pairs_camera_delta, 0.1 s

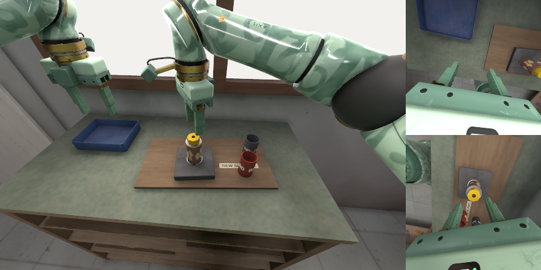R -22 -31 384, 0 76 65, -40 -60 69, 52. L -274 -69 384, -1 76 65, 99 7 -7, 66. Base. Head 6 41. Camera 414, 0 -76 -66

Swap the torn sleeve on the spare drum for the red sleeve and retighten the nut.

R: position x=-1 y=+5 z=+4 | L: position x=+0 y=+0 z=+0 | base forward=+0 left=+0 turn_left=+0.0
